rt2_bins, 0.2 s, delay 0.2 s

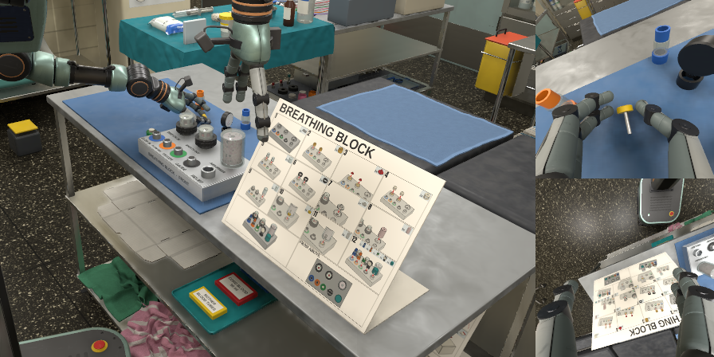R 409 -385 364, 0 0 -100, 0 100 0, 126, tips 0 -75 146, 12 74 147, -12 74 147. L 525 333 26, 81 11 -57, -5 -96 -26, 30, tips 0 24 145, 12 -23 147, -12 -23 147. Base. Camera 133 -1176 736, 32 80 -51, 94 -34 6

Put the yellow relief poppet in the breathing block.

0 128 128 128 128 128 128 0 128 128 128 128 128 128 128 128 128 128 128 128 128 128 128 227 128 125 128 128 131 128 128 132 128 128 128 128
